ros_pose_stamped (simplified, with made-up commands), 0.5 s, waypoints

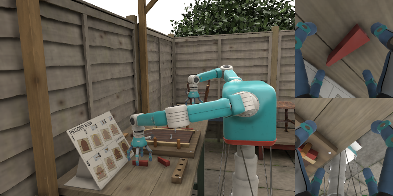R 349 -408 188, 1 0 -100, -100 -3 -1, 102, tips 0 -58 123, 57 0 123, 0 58 123, -58 0 123. L 552 290 38, 0 1 -100, -99 -14 0, 101, tips 0 57 124, 58 0 123, 0 -57 123, -57 0 123. Base. Camera 124 1426 557, 31 -94 -15, -95 -31 -4
right_pose: {position: {x: 0.3492, y: -0.4080, z: 0.1884}, orientation: {x: -0.719, y: 0.695, z: -0.002, w: 0.002}}
right_gripper: {position: 0.1024}
right_thumb: {thumb_x: 0.0000, thumb_y: -0.0581, thumb_z: 0.1233}
right_index: {index_x: 0.0575, index_y: 0.0000, index_z: 0.1234}
right_middle: {middle_x: 0.0000, middle_y: 0.0577, middle_z: 0.1231}
right_ring: {ring_x: -0.0578, ring_y: 0.0000, ring_z: 0.1229}
left_pose: {position: {x: 0.5518, y: 0.2896, z: 0.0377}, orientation: {x: -0.756, y: 0.655, z: 0.002, w: 0.001}}
left_gripper: {position: 0.1013}
left_thumb: {thumb_x: 0.0000, thumb_y: 0.0573, thumb_z: 0.1235}
left_index: {index_x: 0.0579, index_y: 0.0000, index_z: 0.1234}
left_middle: {middle_x: 0.0000, middle_y: -0.0574, middle_z: 0.1234}
left_ring: {ring_x: -0.0572, ring_y: 0.0000, ring_z: 0.1232}
base: {forward: 0.0000, left: 0.0000, turn_left: 0.000}

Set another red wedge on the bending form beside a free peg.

right_pose: {position: {x: 0.3489, y: -0.4080, z: 0.1885}, orientation: {x: -0.719, y: 0.695, z: -0.002, w: 0.002}}
right_gripper: {position: 0.1028}
right_thumb: {thumb_x: 0.0000, thumb_y: -0.0582, thumb_z: 0.1231}
right_index: {index_x: 0.0574, index_y: 0.0000, index_z: 0.1235}
right_middle: {middle_x: 0.0000, middle_y: 0.0580, middle_z: 0.1231}
right_ring: {ring_x: -0.0574, ring_y: 0.0000, ring_z: 0.1227}
left_pose: {position: {x: 0.5523, y: 0.2893, z: 0.0232}, orientation: {x: -0.756, y: 0.655, z: 0.002, w: 0.002}}
left_thumb: {thumb_x: 0.0000, thumb_y: 0.0575, thumb_z: 0.1235}
left_index: {index_x: 0.0582, index_y: 0.0000, index_z: 0.1230}
left_middle: {middle_x: 0.0000, middle_y: -0.0573, middle_z: 0.1233}
left_ring: {ring_x: -0.0575, ring_y: 0.0000, ring_z: 0.1231}
